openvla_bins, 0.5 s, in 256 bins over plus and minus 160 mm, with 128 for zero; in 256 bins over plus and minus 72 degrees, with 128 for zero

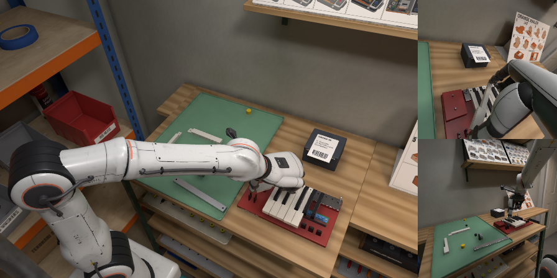R 210 131 986, 5 53 85, 96 -27 11, 92, tips 21 -10 176, 21 144 178, 9 64 89, -15 60 80, -31 59 72. Base. Camera 1801, -9 -69 -71

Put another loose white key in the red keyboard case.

153 140 114 127 107 107 144 128 129 128 128 129 128 128 128 128 128 128 127 128 128 128 128 128 128
